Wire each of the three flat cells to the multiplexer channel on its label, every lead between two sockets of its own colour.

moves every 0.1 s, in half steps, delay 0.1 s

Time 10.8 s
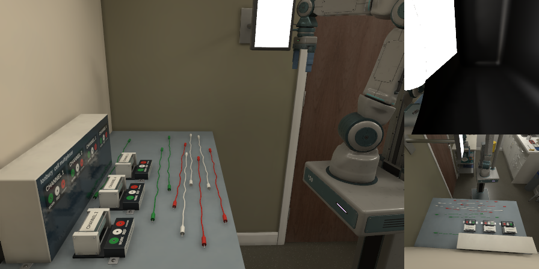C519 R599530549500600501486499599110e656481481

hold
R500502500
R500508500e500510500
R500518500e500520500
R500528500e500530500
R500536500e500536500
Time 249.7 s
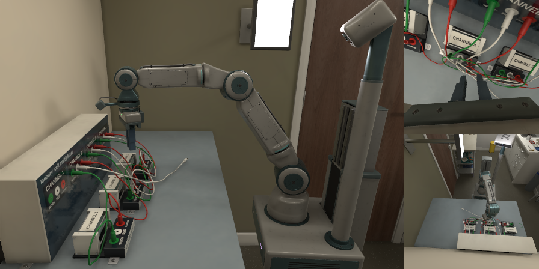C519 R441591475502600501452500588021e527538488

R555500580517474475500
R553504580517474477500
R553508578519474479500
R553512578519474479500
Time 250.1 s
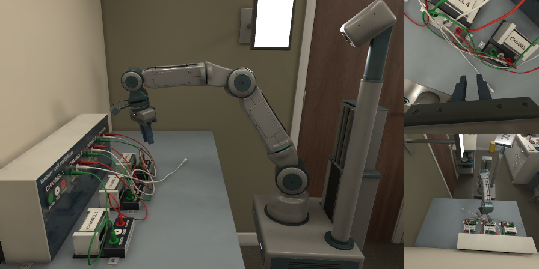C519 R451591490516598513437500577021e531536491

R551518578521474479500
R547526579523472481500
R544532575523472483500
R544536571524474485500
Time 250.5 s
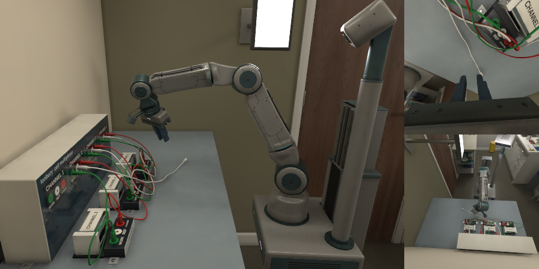C519 R464596509526590534421500561021e536533492

R540544569524474485500
R534552565526472485500
R528560561524474487500
R522570553522478491500e496502510
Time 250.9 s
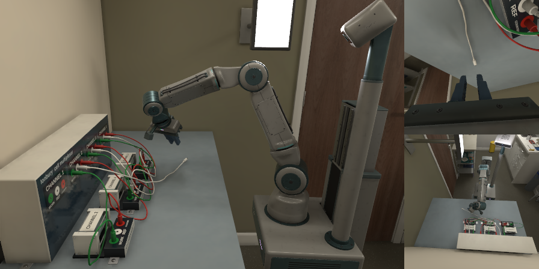C519 R473605524527579555410500544021e541530492

R518572545516484495500
R511564534508492498500
R507546520502496500500
R504524510
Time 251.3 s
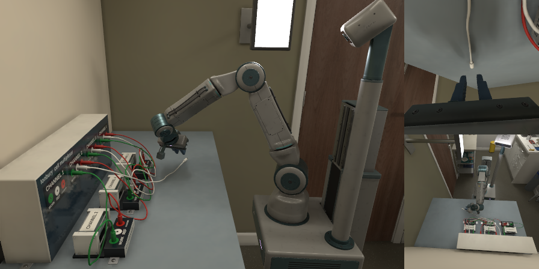C519 R477620534523571567405500532021e539532495

R502506504500500500500
R500500500
hold
R502504504
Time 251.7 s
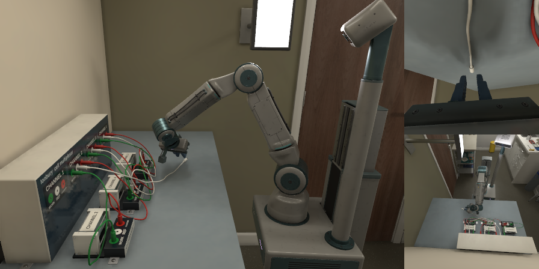C519 R477623535523571567405500532021e538532495

R507516520
R511528534
R513534536
R511532530
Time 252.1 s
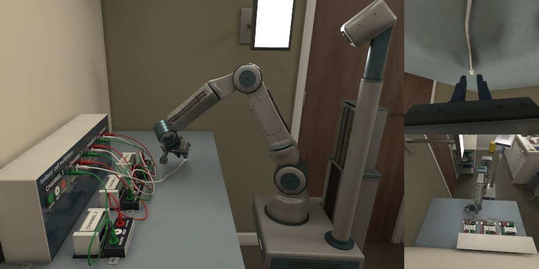C519 R478625538523571567405500532021e537533497

R507526522
R504518514500502500495
R502510508
hold
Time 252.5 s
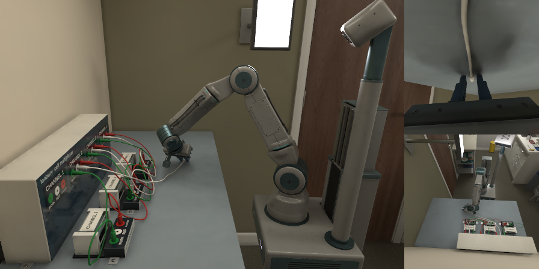C519 R480632544523571567405500532016e535534499

R500500502
R500500500500500500485
hold
hold
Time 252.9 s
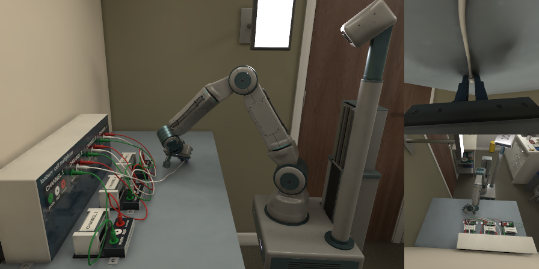C519 R480632545523571567406500533011e535535499

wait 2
R500498500
R500496500
R500486496
R498472492
R498458488
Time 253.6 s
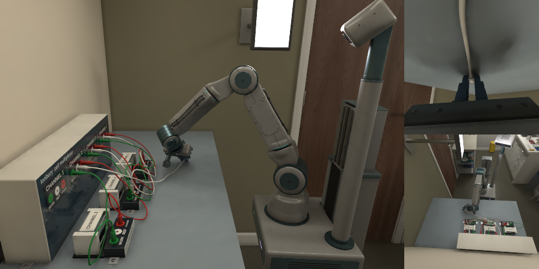C519 R480631544523571566406500533011e535534499

R496450486
R498462488
hold
hold
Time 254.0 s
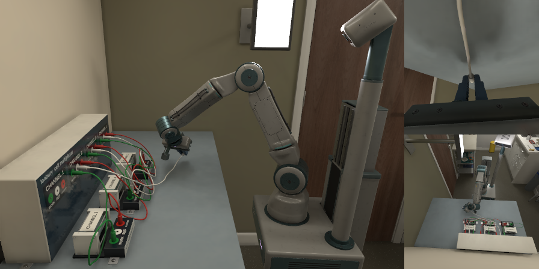C519 R479622542523571567405500533011e539532496

R500500502
hold
hold
hold
R500482488494506502500
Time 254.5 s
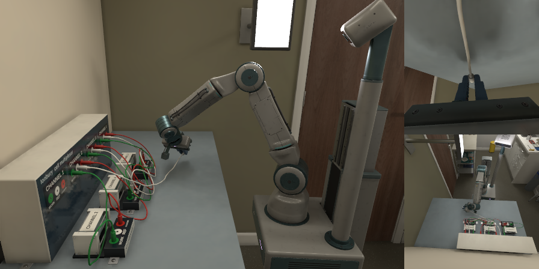C519 R479622542523571567406500533011e539532496

R497462474486512504500
R494454450480518509500
R492460428476522511500
R489464410476524513500
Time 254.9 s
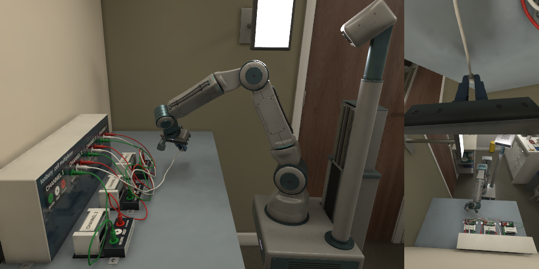C519 R479615534526579556409500542011e542530495

R489466406476524513500
R489470404474524515500
R489474402474526515500
R493478400477526517500
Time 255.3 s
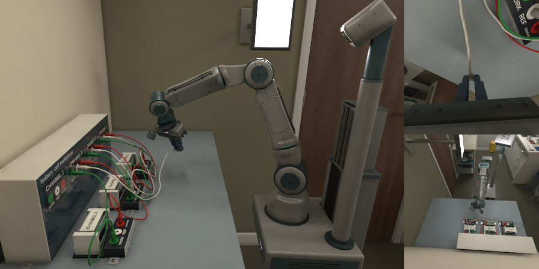C519 R476607514525590536418500558011e545528492

R495484400477524519500
R499486398479524519500
R501490400479526519500
R503494400479526521500
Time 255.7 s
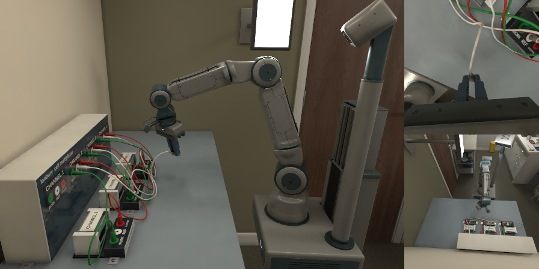C519 R475604492518597517431500572011e550526489

R505496400481524523500
R505498400483524525500
R503500400483526525500
R501498402485526525500
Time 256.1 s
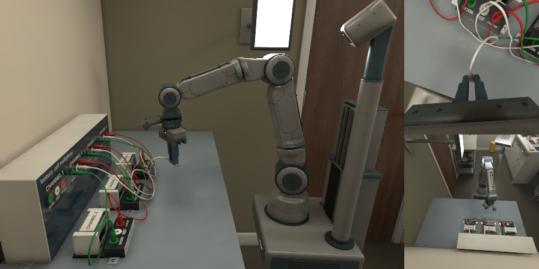C519 R476603470502600502446500584011e558524484

R497496402485524525500
R489496402487524524500
R481492403487524526500
R475492405489524528500
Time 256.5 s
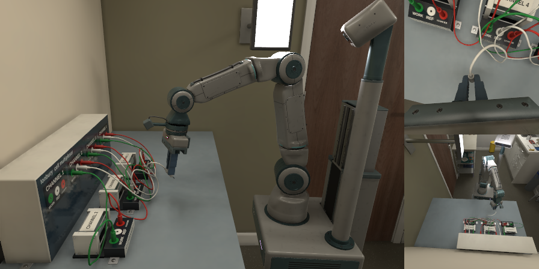C519 R475603451486599494460500592011e565522481

R469488409491524528500
R459486411493524528500
R453486414493526528500
R449492416493526528500
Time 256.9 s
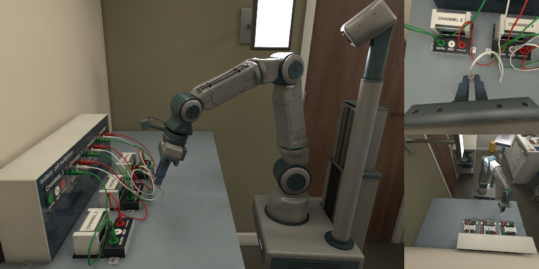C519 R466600429462592492480500598011e563523478

R445500422495524530500
R440516432497524530500
R440534442499526530500
R443556462499524528500
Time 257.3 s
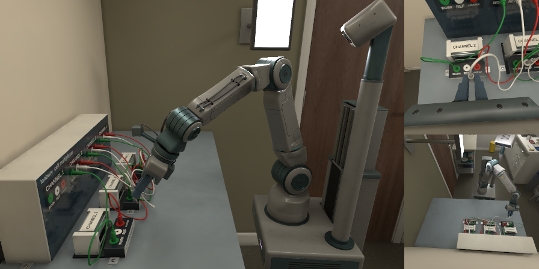C519 R454602413443582499498500600011e553526471

R451568480501520526500e450530454
R464564497501514518500
R474552505500510510500
R488528506
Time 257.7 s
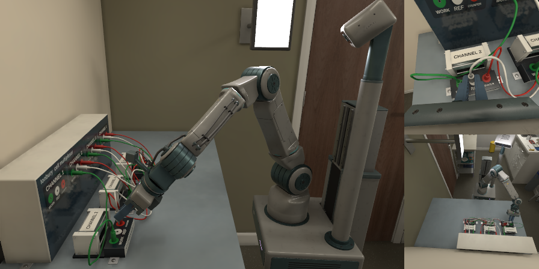C519 R445615409431572507511501599011e542532462

R498510504500502502500
R500500504
hold
hold
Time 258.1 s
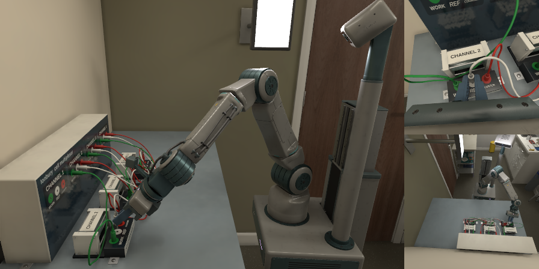C519 R444618409430571508512501599011e540533460

hold
R500502500
R500506500500500502500
R500510500
R500510500
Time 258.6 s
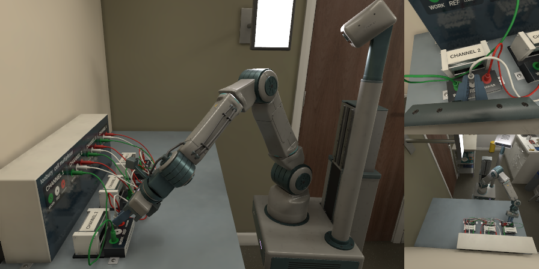C519 R444618409430571508512501599011e540533460

R500512502
R500512502
R500512500
R500512500
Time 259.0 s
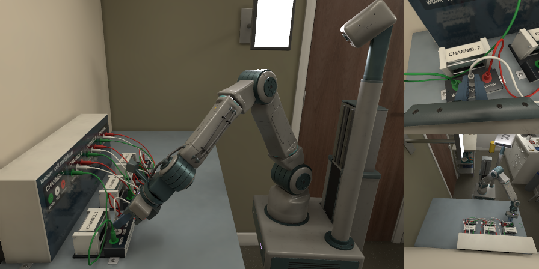C519 R444621409430571508512501599011e539534459

R500512500
R500514500
R500514500
R500518500
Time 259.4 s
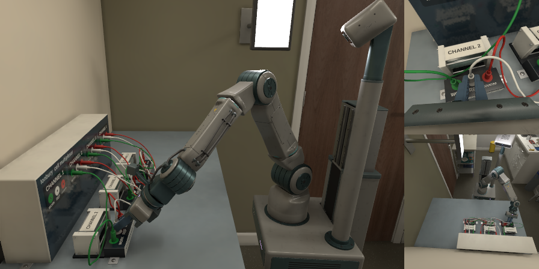C519 R444622409429570508512501599011e539534458

R500520500
R500524500
R500522500
R500526500
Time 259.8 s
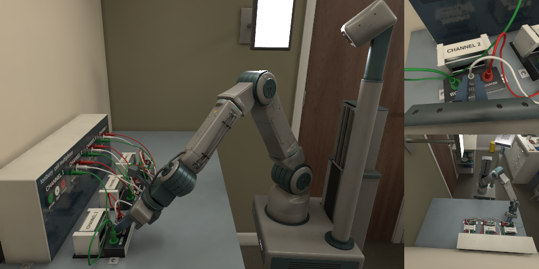C519 R444624409428569508512501599011e538535457

R500532500500500496500
R498502498500500500500
hold
hold
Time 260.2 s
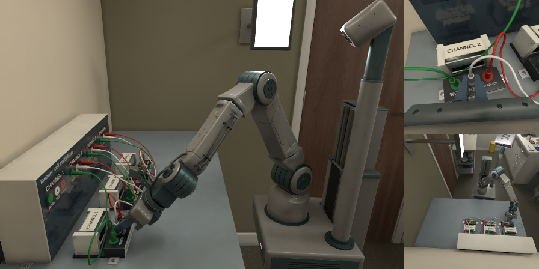C519 R444624409428569509513501599011e539535457

hold
hold
hold
R498500498
hold
hold
R500500500500500500500
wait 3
R500500500500500500510
R500500500500500500509
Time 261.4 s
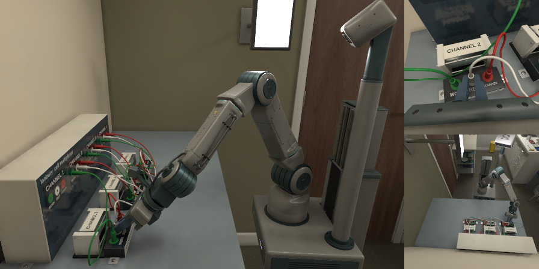C519 R444624409428569509513501599011e538535457

hold
hold
R504496500
R514482498
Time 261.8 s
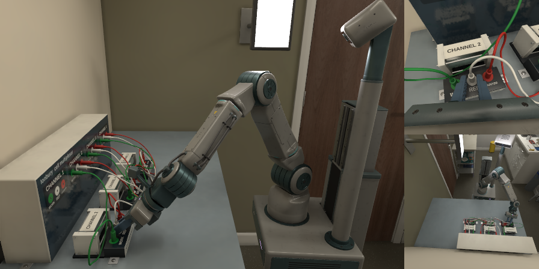C519 R444624409428569509513501599020e538535457

R528468497
R542456499
R554450498500500500513
R564446500
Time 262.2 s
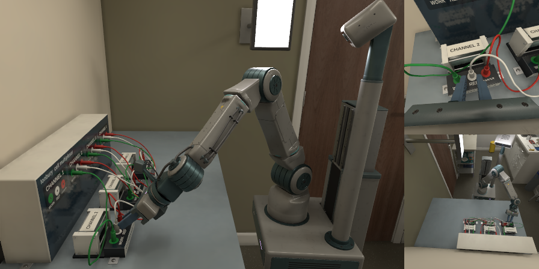C519 R448619409428569509513501599020e544532459

R572444502500500498538
R576446503
R576448503500500500532
R572454504
